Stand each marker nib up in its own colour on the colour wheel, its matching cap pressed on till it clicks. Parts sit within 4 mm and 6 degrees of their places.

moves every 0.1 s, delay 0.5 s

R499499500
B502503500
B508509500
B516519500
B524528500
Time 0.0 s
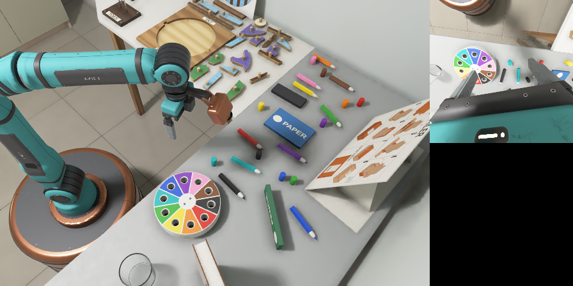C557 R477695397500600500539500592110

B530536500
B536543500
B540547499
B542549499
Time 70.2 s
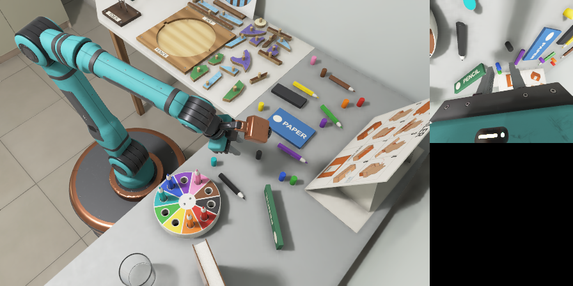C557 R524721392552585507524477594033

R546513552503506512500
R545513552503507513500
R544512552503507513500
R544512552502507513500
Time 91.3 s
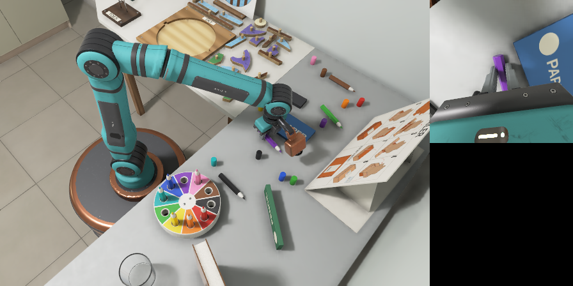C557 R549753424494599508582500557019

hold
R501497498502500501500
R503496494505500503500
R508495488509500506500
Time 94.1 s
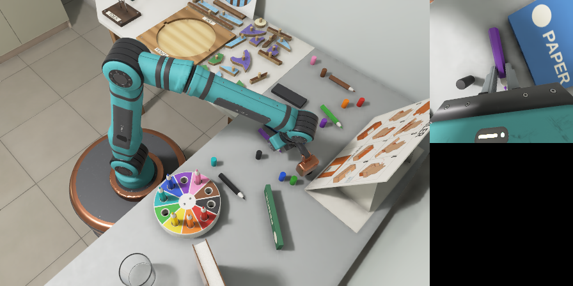C557 R556752414478592532582500557019

R455477484478507494500
R453481482477507493500
R452484482477507493500
R451484482477507494500
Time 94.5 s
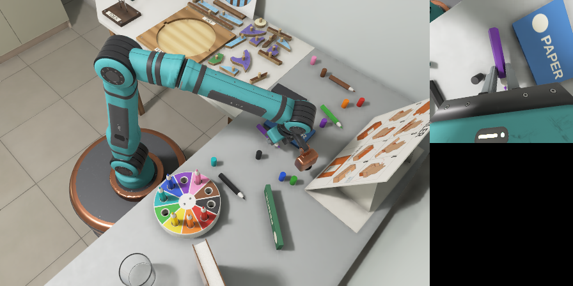C557 R552743413480594526583502556019

R451484482477507494500
R451483481477508494500
R451481480477508493500
R451480480477508493500
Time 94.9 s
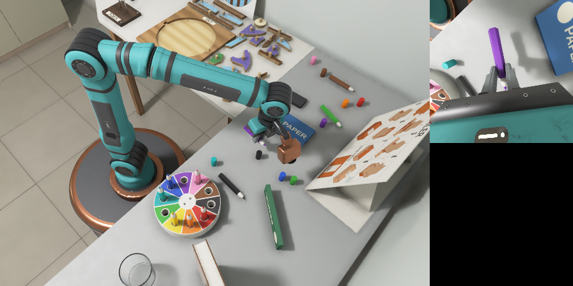C557 R538736408488599504588509547019

R451480480477508494500
R451480480476508494500
R452480480476508494500
R453480479477508494500
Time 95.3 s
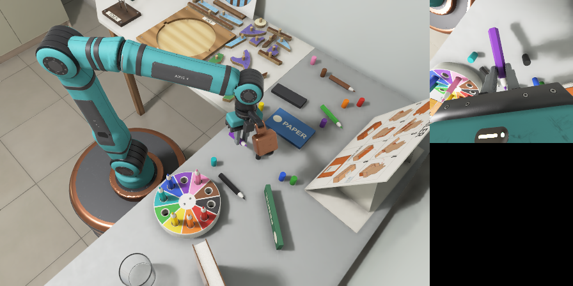C557 R522730402495598478592513537019

R454482479477507494500
R455484477477508494500
R457486477477508494500
R460490475477508493500
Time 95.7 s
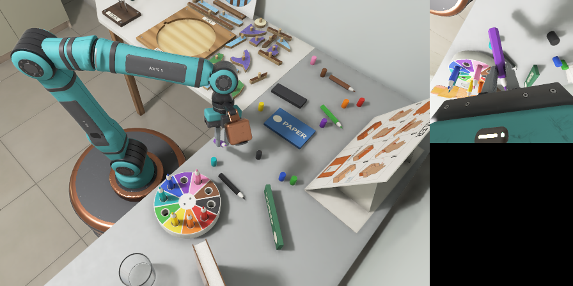C557 R506724395499589454596514524019

R463494474477508493500
R469500473478507494500
R476504474480506495500
R483507476483505495500
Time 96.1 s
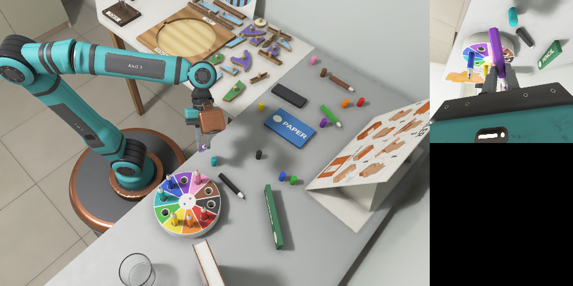C557 R491719388500574432599511512019

R489509480487505496500
R493508485491504497500
R497506489494502498500
R498503494496501499500
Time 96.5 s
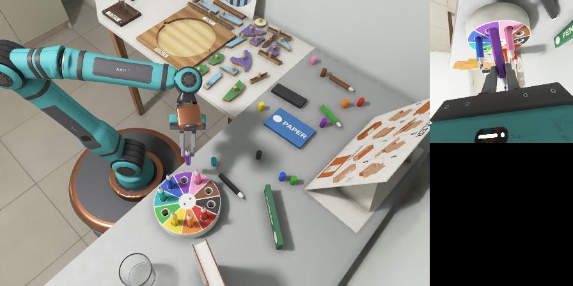C557 R479717379498554416600505502019

hold
hold
hold
hold
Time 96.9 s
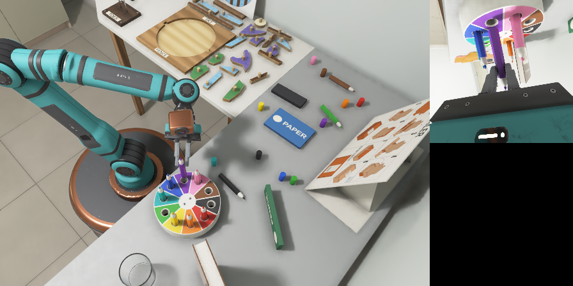C557 R476720372496542409600501496019

hold
hold
R500500501
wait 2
R500502501
R500505501
R500508501
R499510501
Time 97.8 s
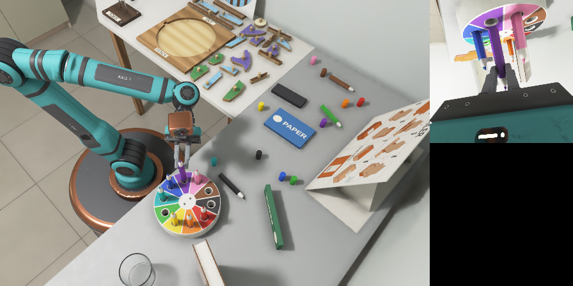C557 R476721371496539408600500495019

R499512501
R499514501
R500517500
R500519500
R499518500
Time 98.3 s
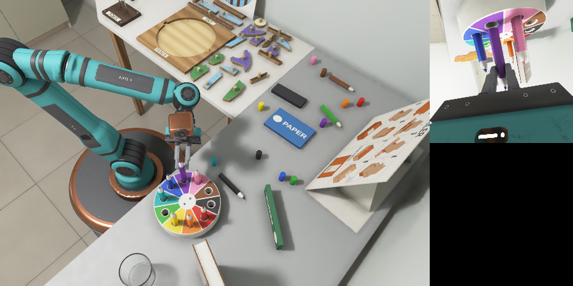C557 R476723371496539408600500495019

R499516501
R499511501
hold
hold
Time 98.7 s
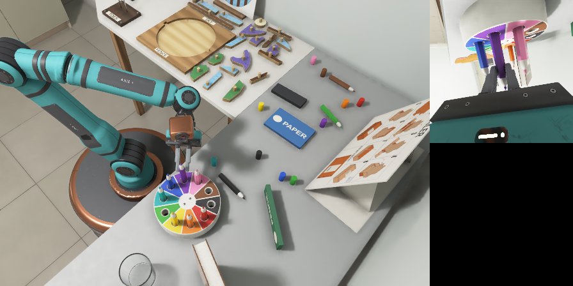C557 R476727371496539408600500495019

hold
R500499500
hold
hold
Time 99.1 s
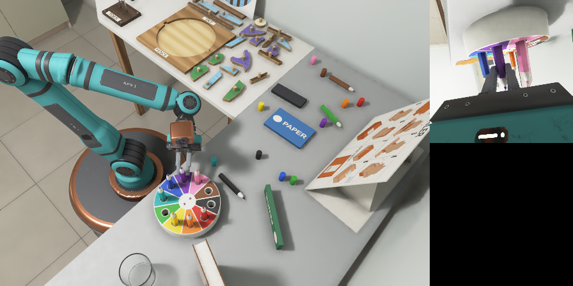C557 R476733371496539408600500495019

hold
R499499501500500500515
hold
hold
hold
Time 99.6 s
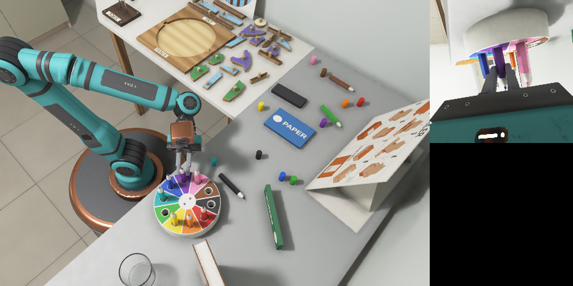C557 R476733371496539408600500495019

R500499502
R500497507
R503495516
R508493528502500500500
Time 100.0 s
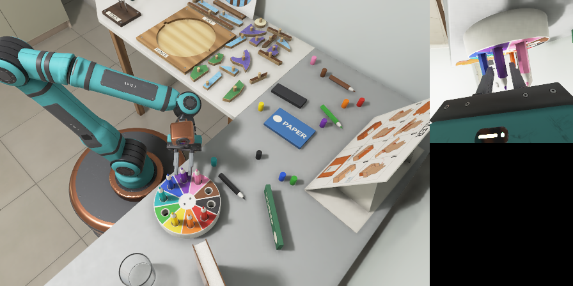C557 R476733372496539408600500495034

R518492539505499501500
R531493546509497502500
R544496548512496503500
R554499547514495503500
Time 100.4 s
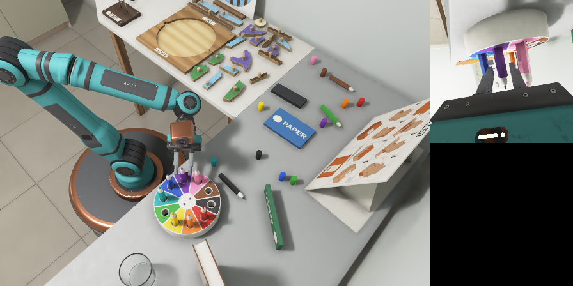C557 R476733372496539408600500495034

R560502545516494503500
R563504542517494503500
R564504540517494504500
R566505538517494504500
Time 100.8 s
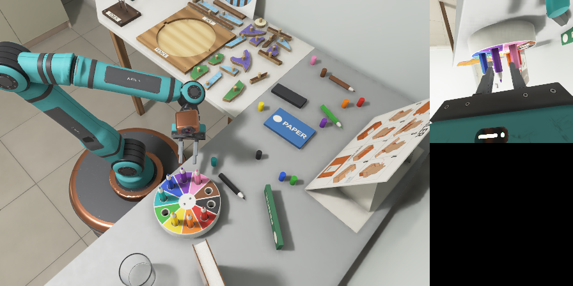C557 R481731383497543410600501497034

R566505537518493504500
R566506535518493503500
R567506535518493503500
R567506534518494503500
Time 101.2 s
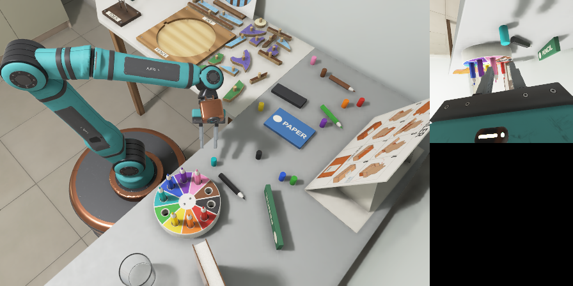C557 R499731398500558418600505503034

R567506534518494503500
R567505533518493503500
R567505532518493503500
R567505532518493503500
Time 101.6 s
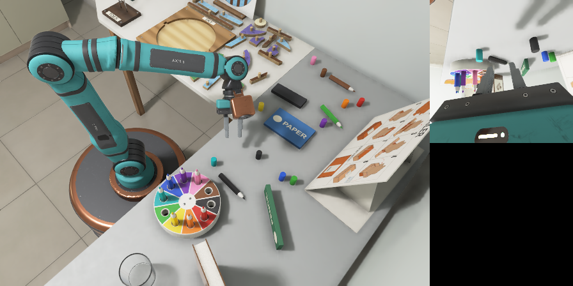C557 R523733411502574433599509513034

R567506531518493503500
R567506531519493503500
R567506530519493503500
R568505530519494503500
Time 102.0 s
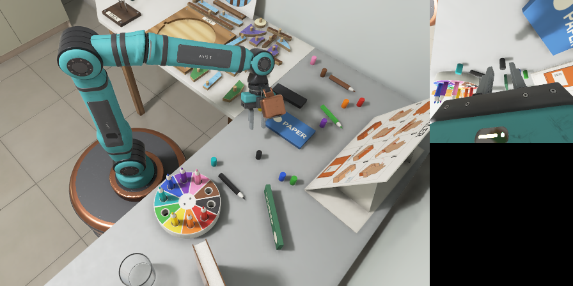C557 R543735421503585447597510520034

R568505529518494503500
R568506528518494503500
R566506526518493503500
R562506523517494503500
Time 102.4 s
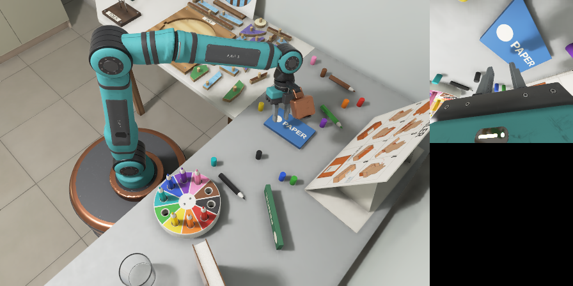C557 R565737432502594465595509530034

R555505520515494502500
R546505516512496502500
R536503511510497501500
R525502507507498501500
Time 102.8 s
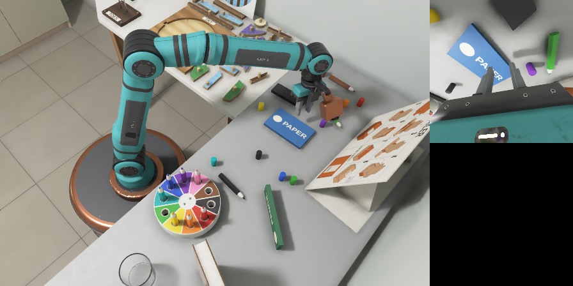C557 R587740442499599485592506538034

R515501504505498500500
R507499502
hold
R500498500
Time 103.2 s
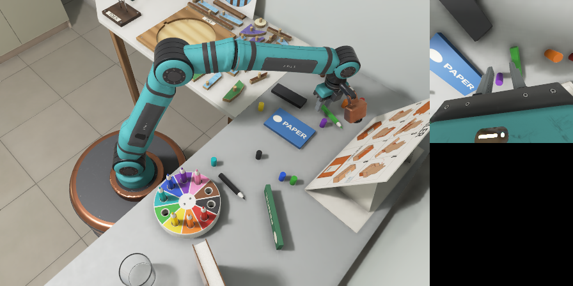C557 R607742450496600502589502545034

hold
hold
hold
hold
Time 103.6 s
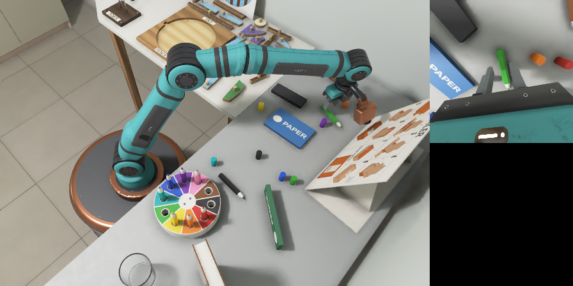C557 R614743452495599509588500547034

R498498499
R498497499
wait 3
R499506499
R499514499
R499522499
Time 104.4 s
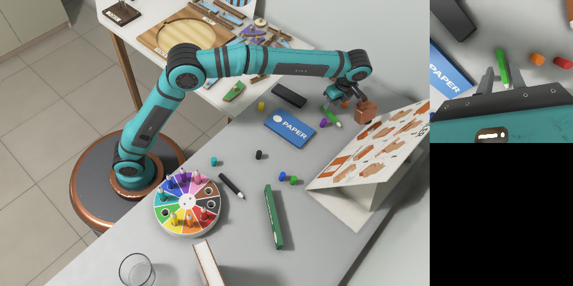C557 R614743452495599509588500547034

R499523500
R498520500
R498515500
R498509500
hold
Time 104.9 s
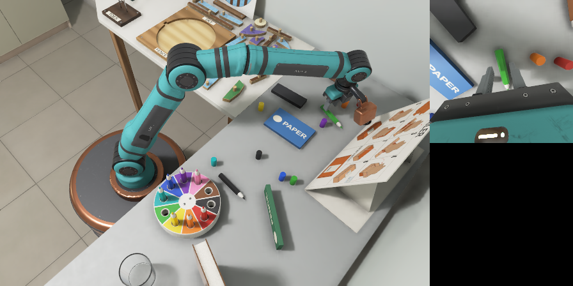C557 R614744451495599509588500547034

hold
hold
R499498499500500500480
hold
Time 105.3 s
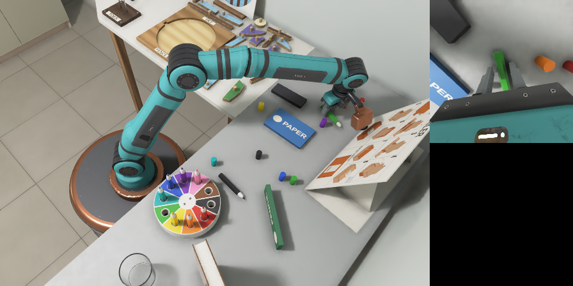C557 R614752451495599509588500547034

hold
hold
hold
R499498500500500500493
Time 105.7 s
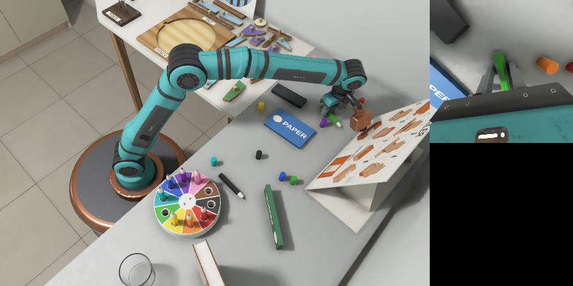C557 R614753452495599509588500547034

R499498500500500500504
R499496500
R497494502
R492493507
R486493514
R480495522
R476497526
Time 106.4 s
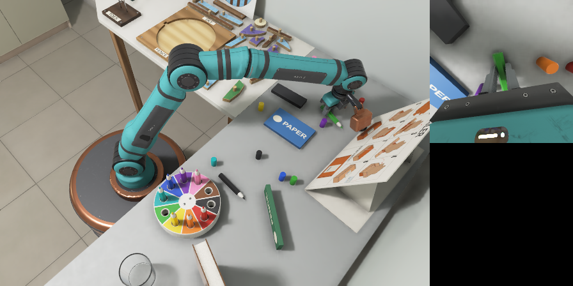C557 R614753452495599509588500547019

R476500527
R479501523
R485503515
R491504508
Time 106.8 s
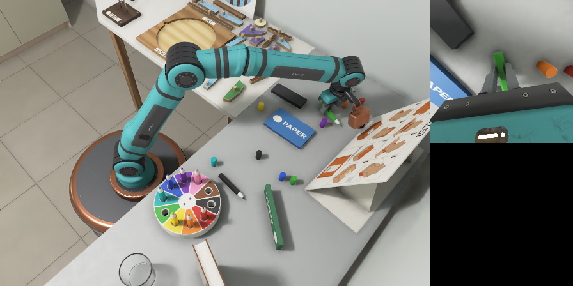C557 R610751455495599509588500547019

hold
R498500501
hold
hold
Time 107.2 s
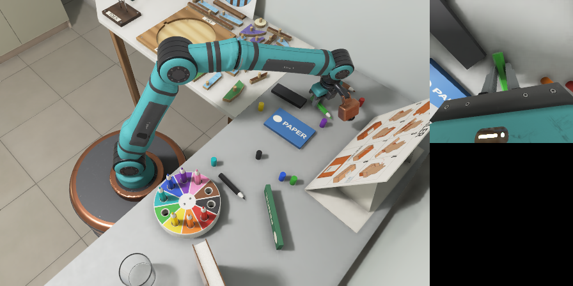C557 R604752463495599509588500547019

R499498500500500500515
hold
hold
hold
R500498498501500500500
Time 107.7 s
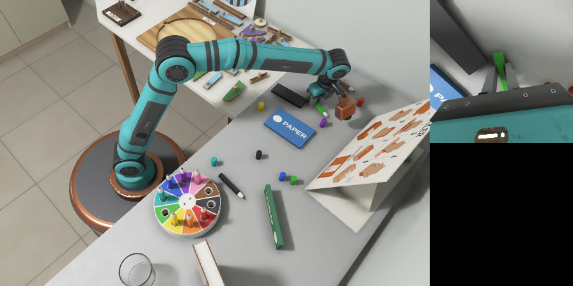C557 R603753464495599509588500547019

R501497495502500501500
R503496490505500502500
R506495484508500504500
R509495481511500505500
R510498479512500506500
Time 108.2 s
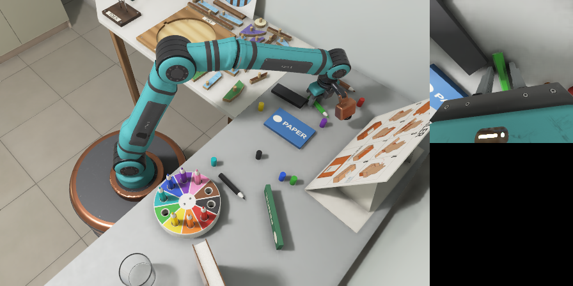C557 R603753464495599509588500547034

R509500482511500505500
R506501485508500504500
R503500491
R501500495502500501500
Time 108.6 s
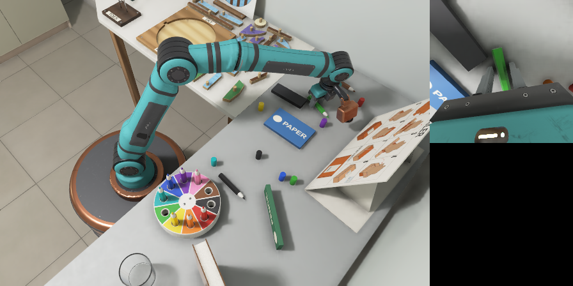C557 R604752462493599514588500547034

hold
hold
R499498499500500500480
hold
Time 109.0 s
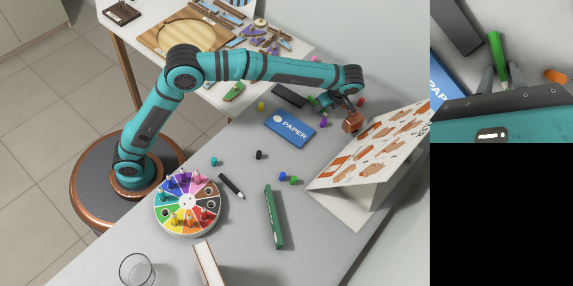C557 R607753456487596526588500547034

hold
hold
hold
R499498500500500500493
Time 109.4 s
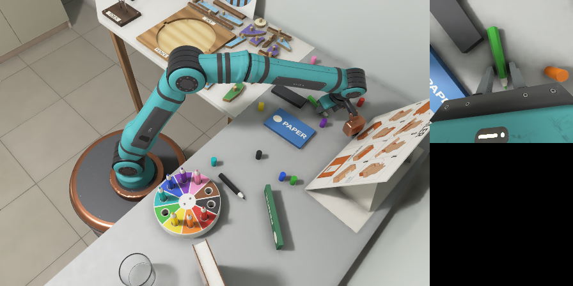C557 R608753455486595527588500547034

R499498500500500500504
R499493500
R498487500
R496475499500499498500
R493465497499498496500
R485458490498495493500
R477457482496493489500
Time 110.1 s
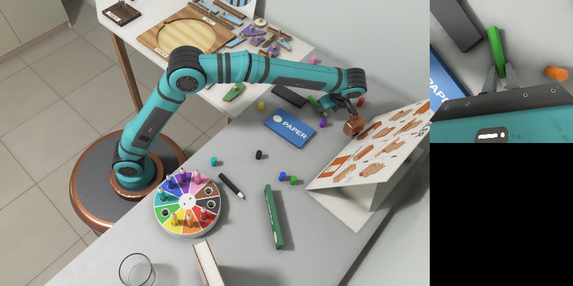C557 R608753455485595527588500547019

R468459471495491486500
R461463463494490484500
R457469457493489483500
R455473454493489482500
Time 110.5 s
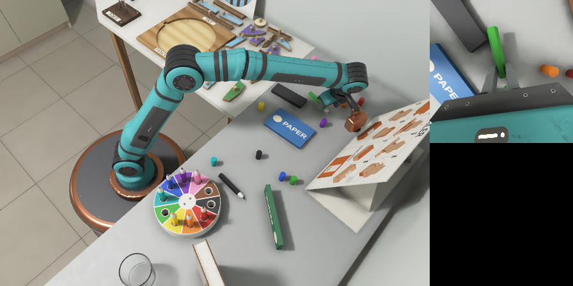C557 R606743454488596526587497549019

R454476453493489482500
R453478452493489482500
R453480452493489483500
R453482451492489483500
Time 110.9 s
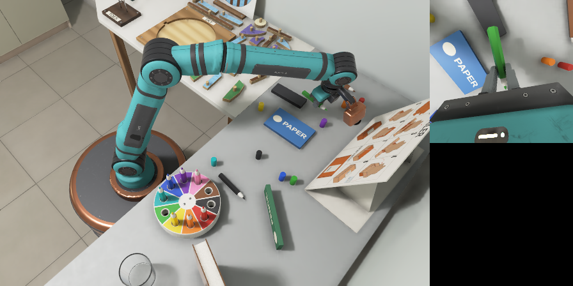C557 R597732445500598521581488557019

R453483452492490483500
R453483452492490483500
R452483452492490483500
R452484452492490483500
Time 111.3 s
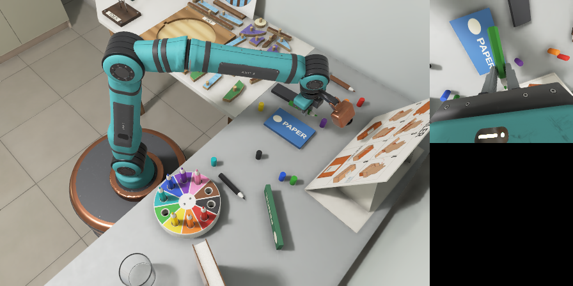C557 R582725430518597514569477568019

R451484452492491484500
R451484453492492484500
R450484454492492484500
R449485455491492484500
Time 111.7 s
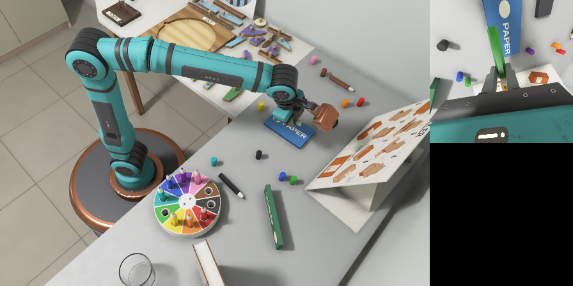C557 R567720414535593510555471578019

R448486456491493484500
R448486457491494485500
R447487458490495485500
R446487459490495486500
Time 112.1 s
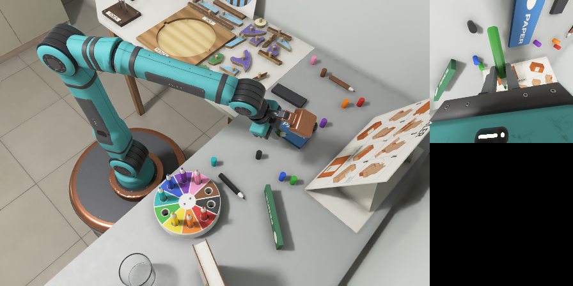C557 R551715398551585507540469586019

R445489460490496486500
R444490461490496486500
R444493463490496486500
R443495465490497487500
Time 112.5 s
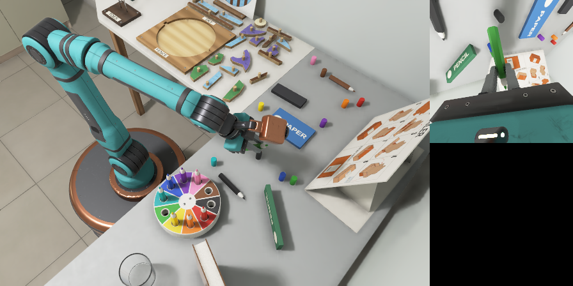C557 R535710383566575504527471592019

R444499468491497488500
R444503470491497488500
R444507472492497489500
R444510474492498489500
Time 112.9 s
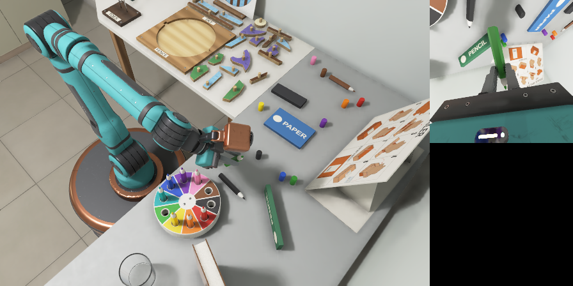C557 R517707370577563500518478596019

R443515475492498490500
R443519476493498490500
R445522478493498491500
R450523479494498492500
